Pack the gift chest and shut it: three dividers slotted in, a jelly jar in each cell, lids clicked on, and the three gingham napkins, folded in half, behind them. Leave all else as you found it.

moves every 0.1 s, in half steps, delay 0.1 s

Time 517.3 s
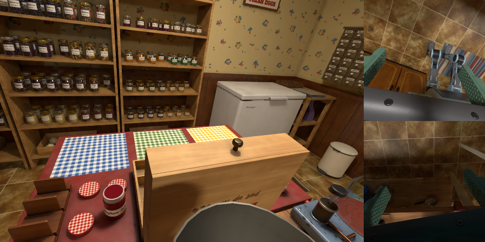C527 R432543182500600500450500587110e460525121 L396543268500600500551500414110e325514277

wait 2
B500501500
B501503500
B501505499
B501506499
B501507499
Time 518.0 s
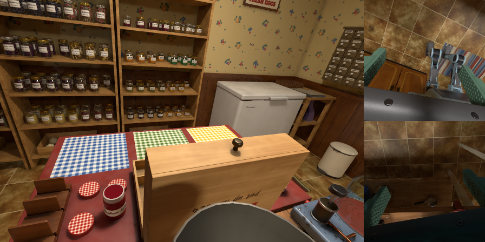C527 R432543183500600500451500587110e459525122 L396543269500600500550500414110e325514278

B501508500
B502510499
B502511499
B502512499
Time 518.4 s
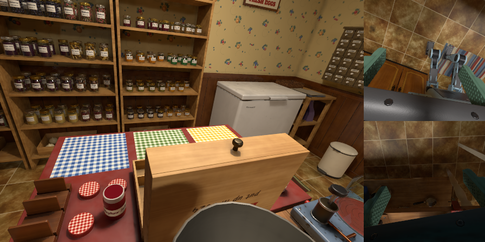C527 R430543187500600500451500587110e458525126 L395543273500600500550500413110e323514283

B502514499
B503515498
B503516498
B503517498
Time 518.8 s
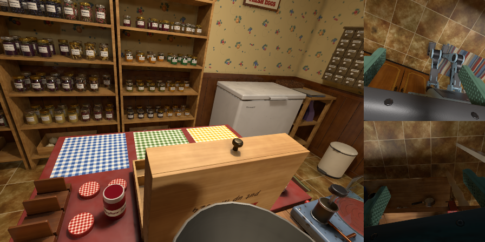C527 R429543192500600500451500587110e456525130 L393543278500600500550500413110e322514287

B503519498
B504520498
B504521498
B504523498
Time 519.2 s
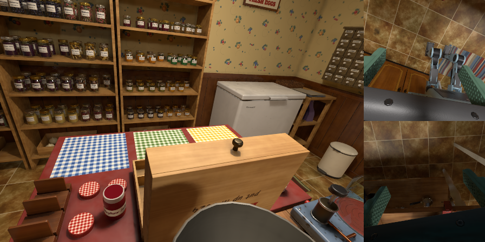C527 R426543200500600500452500588110e452525139 L391543287500600500549500413110e320514298

B504524498
B505524497
B505525497
B505527497
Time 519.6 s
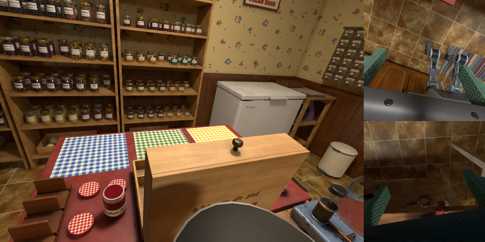C527 R422543210500600500452500588110e448525149 L388543297500600500549500413110e317514308

B505528497
B505529497
B505530497
B505531497
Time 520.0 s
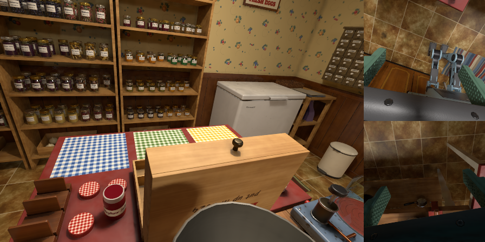C527 R419543220500600500453500588110e445525157 L386543307500600500548500412110e315514317

B506532497
B506533497
B506533497
B506533496
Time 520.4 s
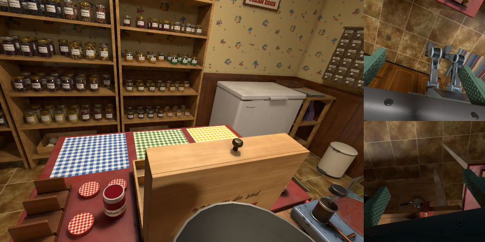C527 R415543232500600500454500589110e440525170 L383543320500600500547500412110e312514331

B506534496
B506536496
B507536497
B507537497
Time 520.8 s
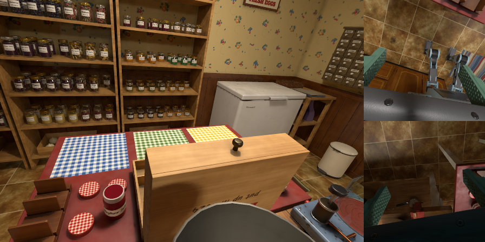C527 R410543248500600500455500589110e434525187 L379543336500600500546500411110e307514350

B507537496
B507538496
B507539496
B507539496
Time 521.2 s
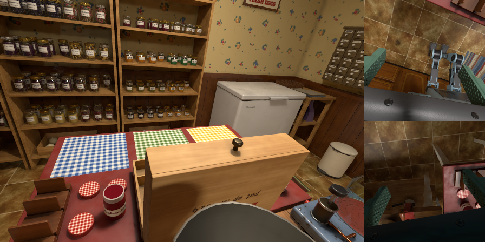C527 R406543261500600500456500590110e430525198 L376543349500600500545500411110e305514363

B507539496
B507539496
B507540496
B507540496
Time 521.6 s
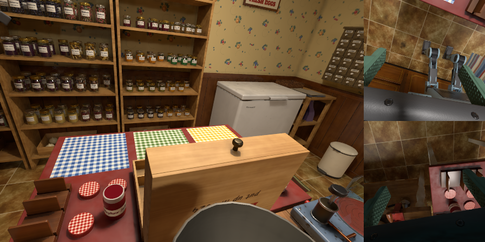C527 R401543277500600500457500590110e424525214 L372543366500600500544500410110e302514380

B507540496
B507540496
B508541496
B508541496
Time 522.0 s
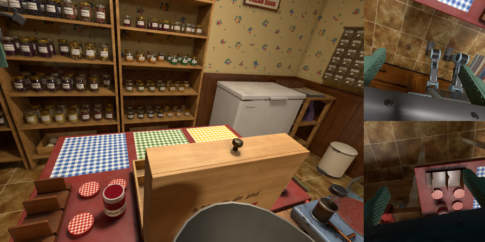C527 R397543294500600500458500591110e419525230 L369543382500600500543500410110e298514397

B507541496
B507540496
B507540495
B507540495
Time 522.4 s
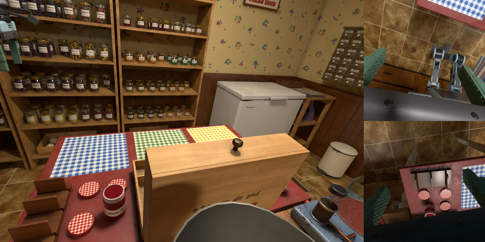C527 R392543310500600500459500591110e414525247 L365543400500600500542500409110e295514415

B508540496
B508540496
B507540496
B507539496
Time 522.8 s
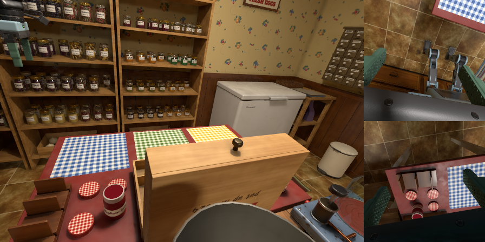C527 R388543329500600500461500592110e408525267 L362543419500600500540500408110e292514438

B507539496
B507539496
B507538496
B507537496
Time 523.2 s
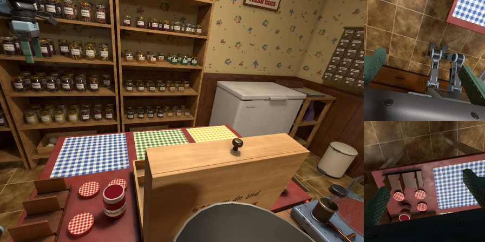C527 R384543345500600500462500592110e403525282 L360543435500600500539500408110e290514455

B506537497
B506536497
B507536496
B507535496
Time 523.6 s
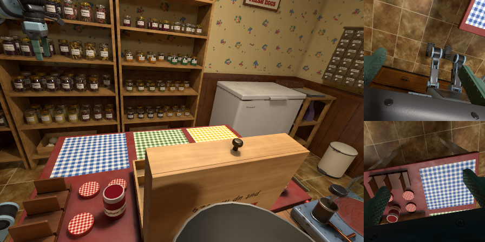C527 R381543358500600500463500593110e400525294 L357543448500600500538500408110e288514467

B506534497
B506534497
B506533496
B506532496
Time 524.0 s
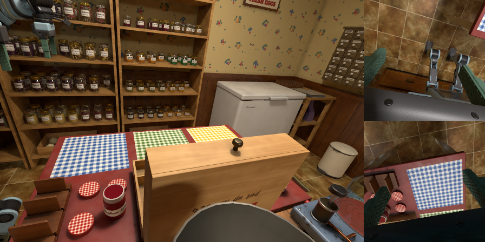C527 R378543374500600500464500593110e396525311 L355543465500600500537500407110e286514486

B505531497
B505530497
B505529497
B505528497
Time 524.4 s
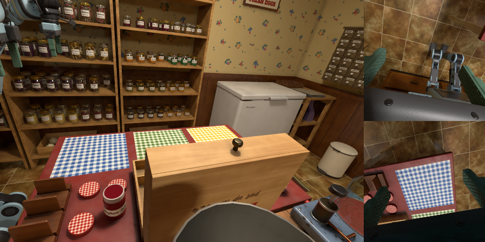C527 R376543385500600500465500594110e393525321 L354543476500600500536500407110e285514496

B505527498
B505526498
B505525497
B504524497
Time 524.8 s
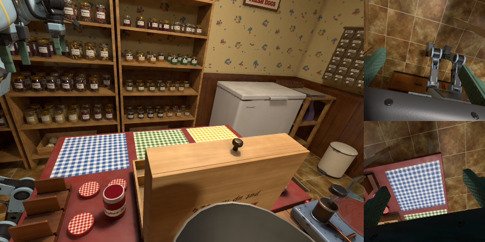C527 R373543397500600500466500594110e391525332 L352543488500600500536500407110e283514508

B504523498
B504522498
B504521498
B503519498
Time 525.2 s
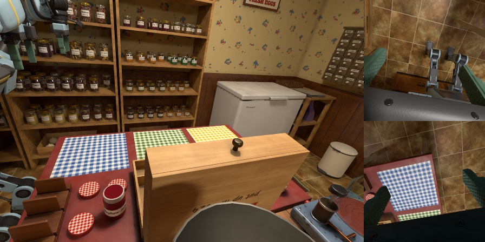C527 R372543406500600500466500594110e388525341 L351543497500600500535500406110e283514518

B503518498
B503517498
B503515498
B503514499
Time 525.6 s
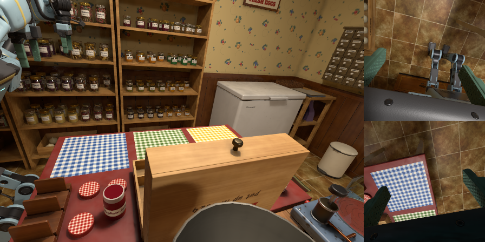C527 R370543414500600500467500594110e387525349 L350543505500600500534500406110e282514527

B502513499
B502512499
B502510499
B502509499
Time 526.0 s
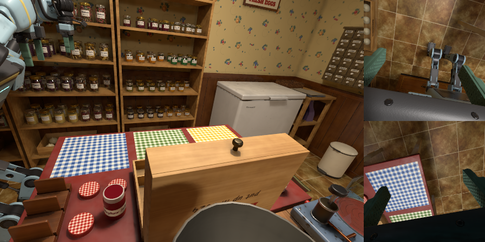C527 R369543420500600500467500594110e385525354 L350543511500600500534500406110e281514532

B501507499
B501506499
B501505499
B500503500
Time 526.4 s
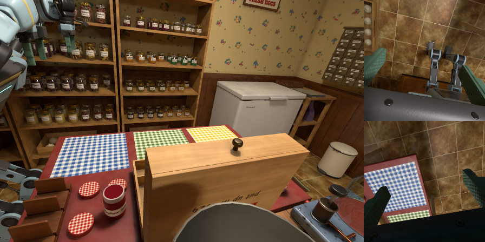C527 R369543423500600500467500595110e385525357 L350543514500600500534500406110e281514536

B500502500
hold
hold
hold
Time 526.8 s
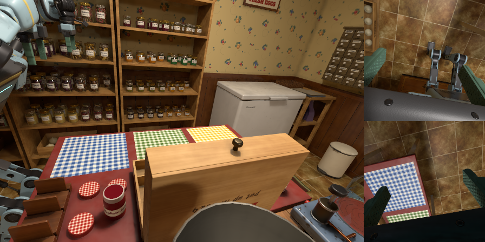C527 R369543424500600500468500595110e384525358 L350543515500600500534500406110e281514537

B501501498
B502504494
B503508489
B505512483
B507515478
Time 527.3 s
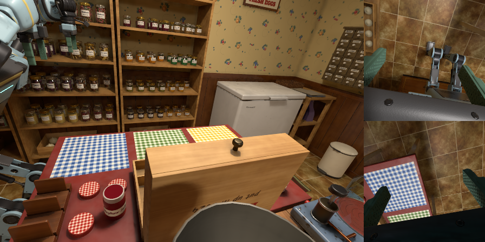C527 R369543424500600500470500595110e383525358 L352543515500600500531500405110e285514540

B509518474
B511521469
B512524464
B513527460
